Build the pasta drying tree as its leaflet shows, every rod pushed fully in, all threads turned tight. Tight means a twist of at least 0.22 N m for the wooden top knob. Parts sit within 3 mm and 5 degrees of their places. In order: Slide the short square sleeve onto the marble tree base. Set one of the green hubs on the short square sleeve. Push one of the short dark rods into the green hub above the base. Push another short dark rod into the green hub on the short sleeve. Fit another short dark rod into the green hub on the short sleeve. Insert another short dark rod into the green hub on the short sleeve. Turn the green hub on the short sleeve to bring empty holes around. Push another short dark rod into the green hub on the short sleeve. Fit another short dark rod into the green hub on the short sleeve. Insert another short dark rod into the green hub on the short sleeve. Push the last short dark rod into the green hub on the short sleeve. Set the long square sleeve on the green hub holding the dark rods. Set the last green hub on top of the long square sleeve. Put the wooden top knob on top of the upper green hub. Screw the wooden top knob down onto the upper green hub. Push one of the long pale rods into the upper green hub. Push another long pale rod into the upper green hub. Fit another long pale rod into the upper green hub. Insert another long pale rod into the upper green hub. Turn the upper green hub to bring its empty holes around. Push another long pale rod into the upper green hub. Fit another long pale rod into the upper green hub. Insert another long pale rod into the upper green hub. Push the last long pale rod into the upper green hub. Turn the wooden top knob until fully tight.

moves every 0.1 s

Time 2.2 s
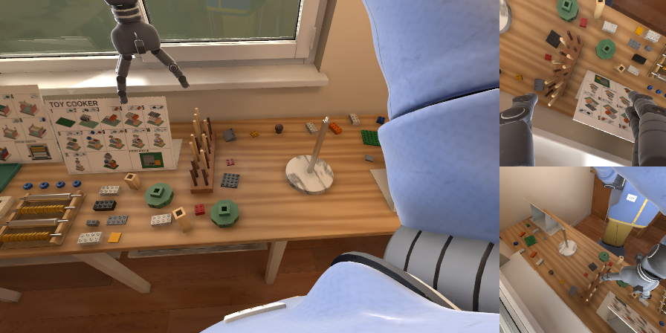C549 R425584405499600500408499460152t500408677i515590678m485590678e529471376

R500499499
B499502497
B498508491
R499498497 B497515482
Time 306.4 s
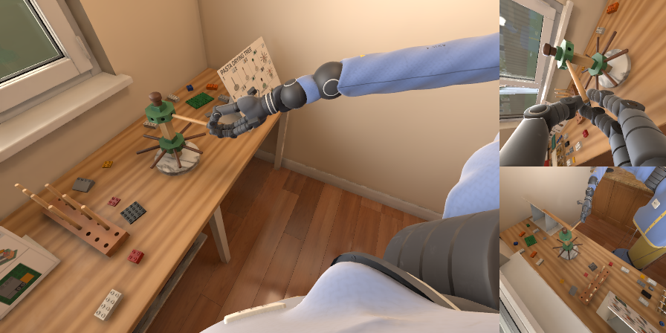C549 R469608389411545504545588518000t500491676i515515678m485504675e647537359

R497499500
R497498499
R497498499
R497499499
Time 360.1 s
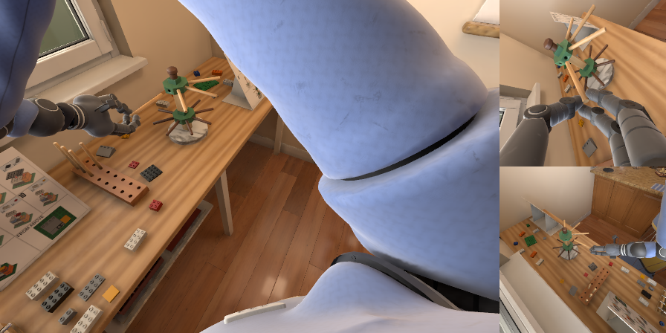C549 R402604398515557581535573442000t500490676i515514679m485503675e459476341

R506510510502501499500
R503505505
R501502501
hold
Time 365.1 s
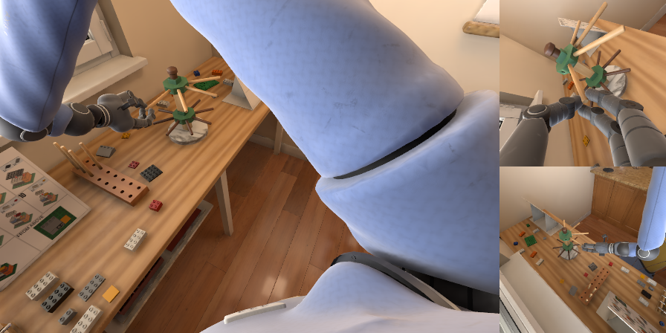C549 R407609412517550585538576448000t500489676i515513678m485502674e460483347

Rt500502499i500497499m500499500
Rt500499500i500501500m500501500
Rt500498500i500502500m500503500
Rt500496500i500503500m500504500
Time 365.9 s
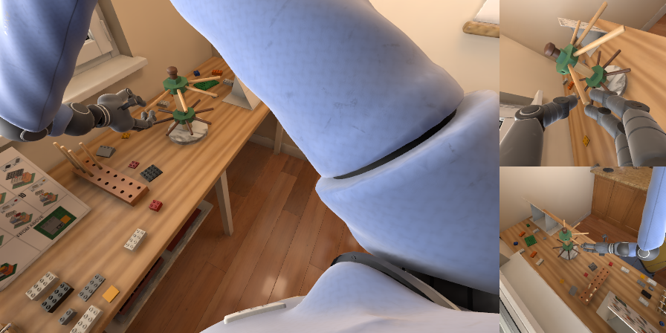C549 R407609412517550585537576448015t500480676i515520678m485514676e460483347

Rm500505501
R499497498m500503501
R498494494i500499500
R497489489
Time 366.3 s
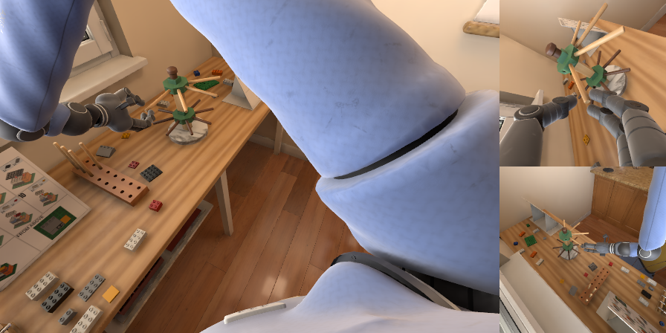C549 R406608411517550585537576448018t500479676i515520678m485519678e460483347

R495484485
R494481483e496489487
R493479482e495486483
R494482483e498492491
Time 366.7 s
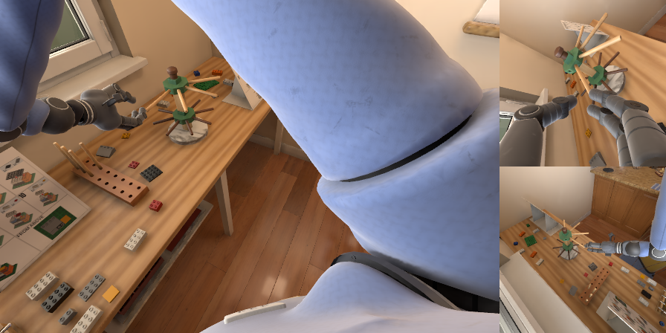C549 R404600404517550585537577448018t500479676i515520678m485519678e459477341

R497490490
hold
R500499500
hold
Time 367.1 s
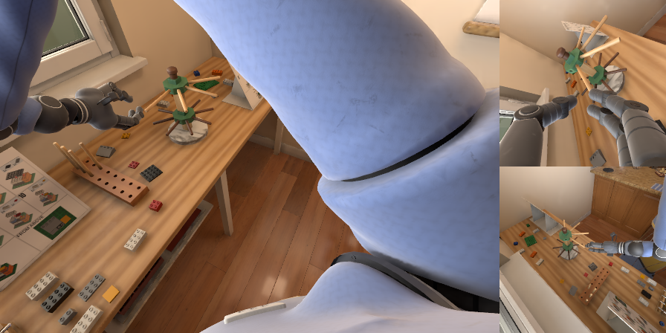C549 R403599402517550585538576448018t500479676i515520678m485519678e459476340

R500497497t500493500i500507500m500507500
R499493494t500485500i500515500m500516500
R499491491t500478500i500522500m500523500
R501491491500501502500t500475500i500526500m500527500
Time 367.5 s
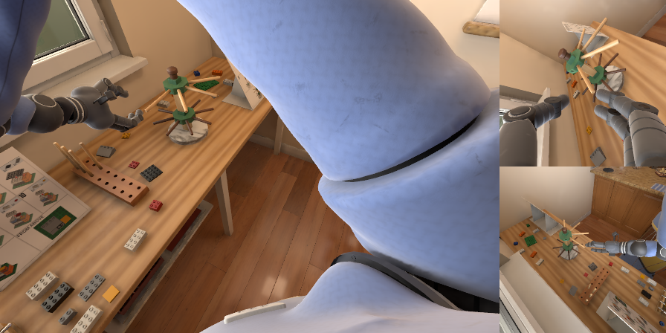C549 R403596400517550585537577448053t500461676i515536678m485536678e459475339

R504492492499502504500t500473500i500527500m500528500e505493499
R508493494498503505500t500476500i500525500m500525500e508489498
R511495495497504506500t500484500e510488498
R512496495497504506500e511487499
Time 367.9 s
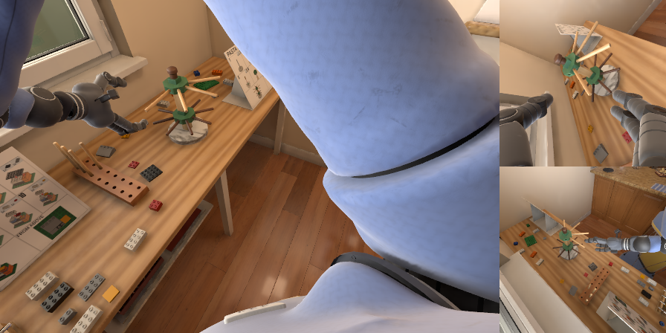C549 R406594398516554583528578444106t500435677i515564678m485564678e463469338

R513494496497504507500e515487503
R517494495495506510500e522485508
R521493496494509513500e528479506
R525491498492512516500e538476510
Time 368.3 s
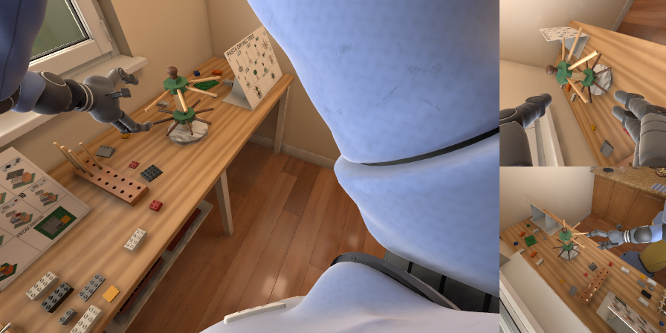C549 R414592396515562577508576436109t500433677i515565678m485565678e472461339

R527489501490514519500e550481522
R526489506489517520500
R524490512489519520500
R519491517489519519500
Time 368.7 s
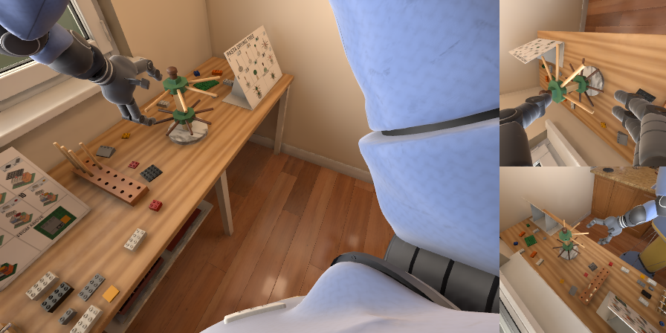C549 R425588399512578562469562428109t500433677i515565678m485565678e495455350

R514491522489520517500
R508491528488521516500
R504492533488521515500e537517529
R501493539488522514500e528520526
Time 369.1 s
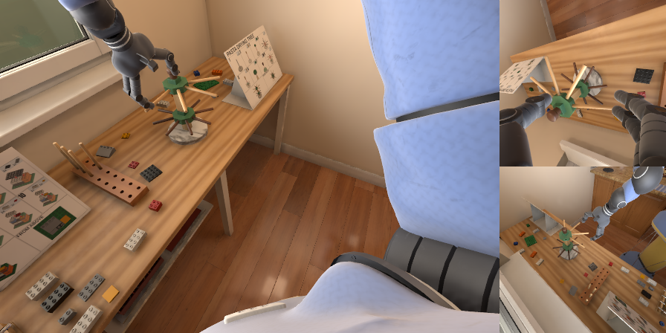C549 R428586410510589545438541433109t500433677i515565678m485565678e515459363

R498493542488523513500e520524525
R497493545489524512500e513527524
R497493545489524511500e505528522
R496493544488524509500e496528519
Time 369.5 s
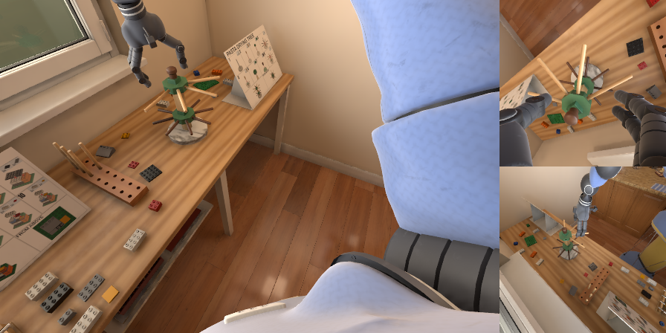C549 R427583432505597522410514460109t500433677i515565678m485565678e521469373

R496494544488524508500e487530517
R496496541489523506500e479532514
R496501537490520505500e473532511
R496512528492516503500
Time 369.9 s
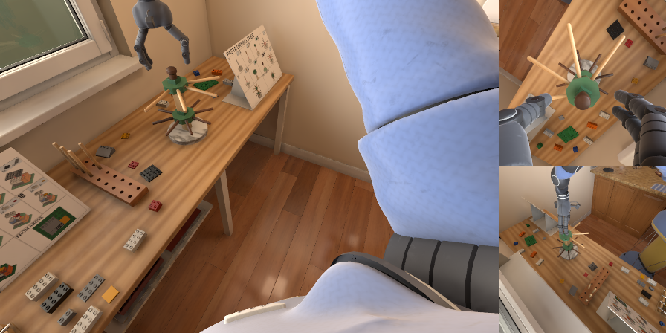C549 R426584450501600503400501490109t500433677i515565678m485565678e513482378

R498521518495511502500
R499522507
R501516501500501500500
R500509498
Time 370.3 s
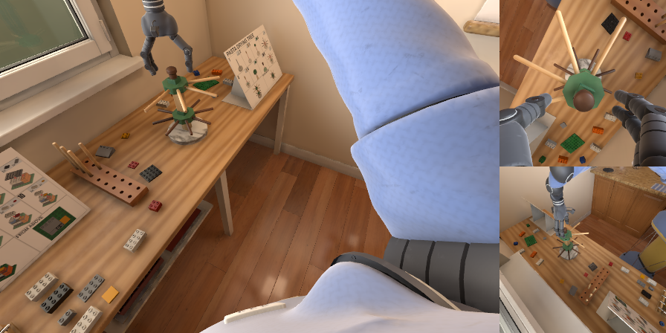C549 R426593453500600499400500497109t500433677i515565678m485565678e510491381

R498504498501500500500
R499501498
hold
hold
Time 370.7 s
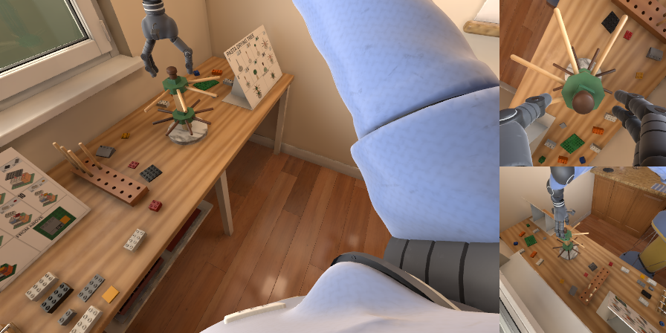C549 R425594453500600500400500497109t500433677i515565678m485565678e510491382

hold
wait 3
R500506499500501500500
R500513499
R501520499500501500500
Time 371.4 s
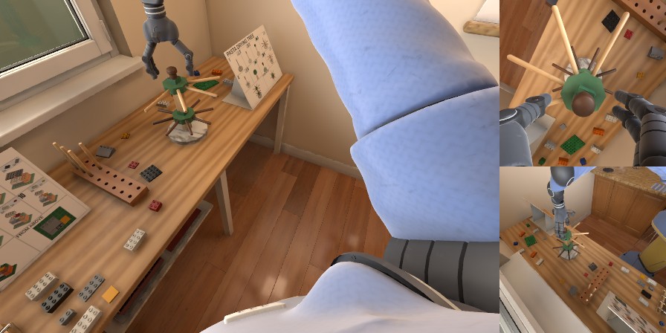C549 R425597453500600500400500498109t500433677i515565678m485565678e510493383

R500522499
R500520498
R500514498
R500508498e495506501
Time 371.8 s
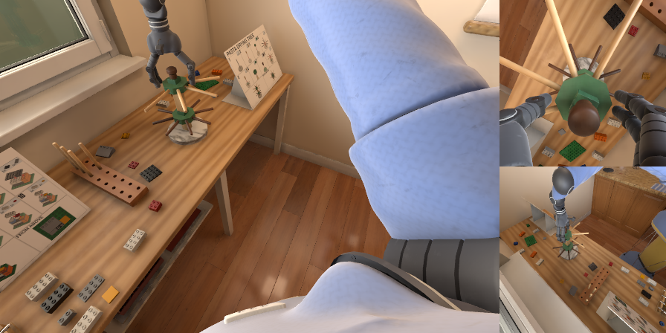C549 R426606453500600500400500499109t500433677i515565678m485565678e511498385

R500503498e494504500
R500500499
hold
hold
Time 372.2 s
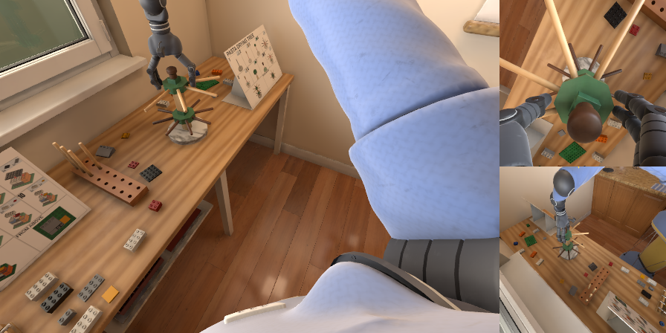C549 R426607453500600500400500499109t500433677i515565678m485565678e511498385

hold
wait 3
Rt500511500i500492500m500491500
Rt500514500i500489500m500488500
Ri500489500m500488500
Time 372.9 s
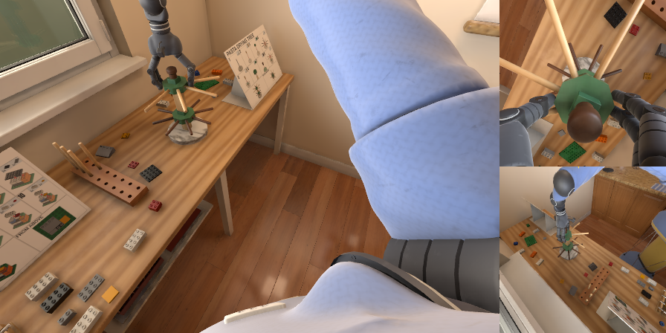C549 R426607453500600500400500499092t500443677i515557678m485557678e511498385

Rt500497500i500496500m500497500
Rt500500501i500497500m500498500
Rt500510500i500491500m500491500
Rt500521498i500484499m500484499
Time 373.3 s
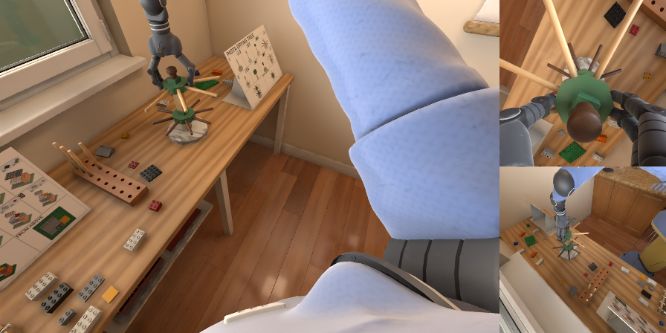C549 R426607453500600500400500499090t500442677i515556678m485554678e511498385

Rt500520498i500484499
Rt500524497i500478498m500480498
R499498498t500524497i500477498
hold
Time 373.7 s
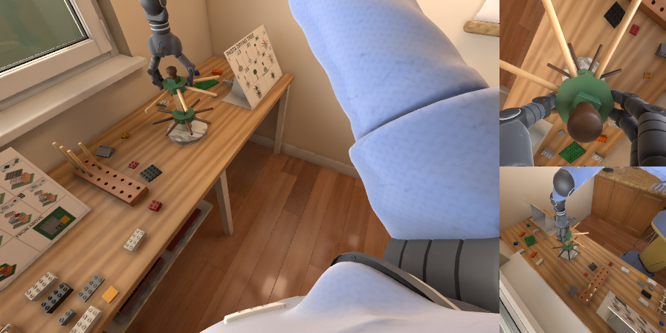C549 R426607453500600500400500499086t500444677i515555678m485551678e511498385

hold
hold
hold
hold
R500498498500498500500
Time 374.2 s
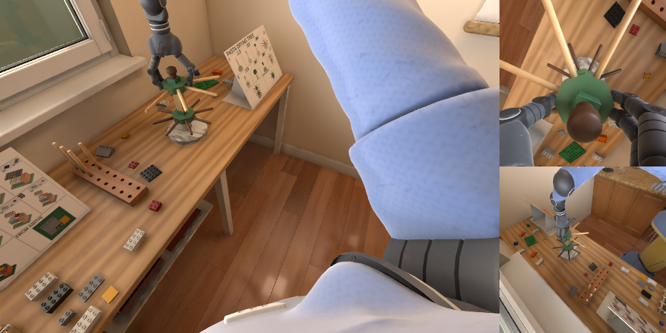C549 R426607453500600500400500499086t500444677i515555678m485551678e511498385

R500498498500495499500
R500498498500494499500
R499498498500494500500
R499498498500494500500
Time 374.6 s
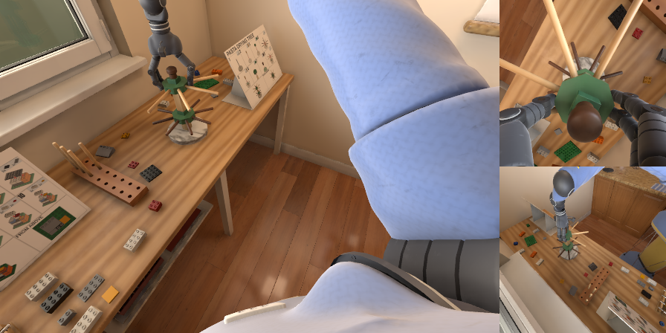C549 R426607453500600500400500492086t500444677i515555678m485551678e511498385

R500498497500493500500
R500498496500492500500
R500498496500492500500
R501498497500492499500
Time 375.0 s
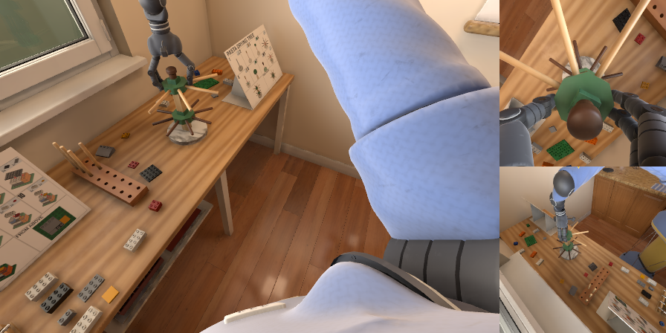C549 R425607453500600500402500482085t500445677i515555678m485549678e511497384

R501498498500491499500
R501498498500488500500t500523497i500475497
R501498498500484500500
R501498499500480500500
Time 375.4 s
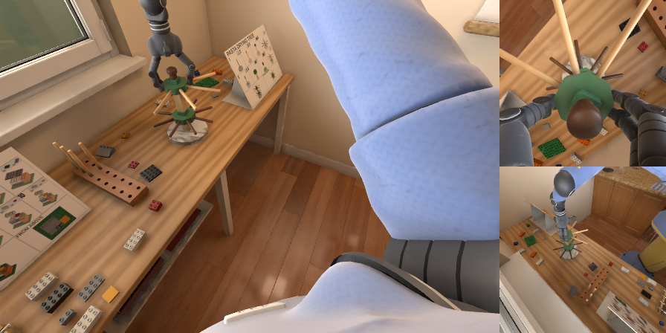C549 R426607453500600500405500469084t500445676i515555678m485549678e510496384

R500498500500476500500
R499498499500474500500i500477497m500485498e493500498
R498498498500473500500
R499498498500473500500t500522497e495504500
